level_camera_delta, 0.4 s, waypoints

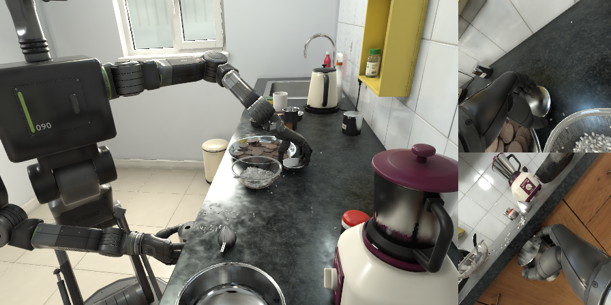R -138 556 655, 84 9 54, 54 0 -84, 68, tips 15 5 124, 20 88 125, 4 89 125, -13 89 121, -28 89 109. L 194 474 901, 2 100 0, -99 2 -11, 72, tips 15 -2 124, 22 -89 125, 4 -89 125, -13 -82 121, -28 -84 109. Camera 1410, -3 42 91, 100 6 0

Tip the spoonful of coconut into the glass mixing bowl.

R500500500500500500485t501522499i500489500m501494499r501497500l500500500 L484504490498520499485t501469498i499518499m500509499r500503499
